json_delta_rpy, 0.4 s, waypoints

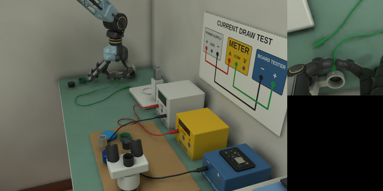R 894 158 794, -2 4 -100, -77 64 4, 3, tips 0 -17 156, 30 125 156, 0 10 158, -30 126 156. Camera 102 -793 1321, 64 62 -45, 69 -72 -1

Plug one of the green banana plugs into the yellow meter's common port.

{"arm": {"position": {"x": -14.2, "y": -19.1, "z": 30.1}, "rotation": {"roll": 2.2, "pitch": -5.4, "yaw": -4.8}, "grip": 0.00, "thumb": {"thumb_x": 0.0, "thumb_y": 16.0, "thumb_z": -9.9}, "index": {"index_x": 0.0, "index_y": 0.9, "index_z": -0.9}, "middle": {"middle_x": 0.0, "middle_y": -26.6, "middle_z": -19.9}, "ring": {"ring_x": 0.0, "ring_y": 0.8, "ring_z": 0.6}}}
